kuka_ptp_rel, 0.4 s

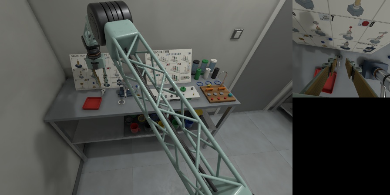R joints -27 60 59 0 60 27, 936 471 93, 1 1 -100, 1 -100 0, 39. Torso joints 143. Camera 61 201 737, 72 -8 -69, -10 -99 0

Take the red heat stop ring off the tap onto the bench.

PTP_REL {A1 2.64, A2 -6.57, A3 6.03, A4 0.01, A5 0.52, A6 -2.64}
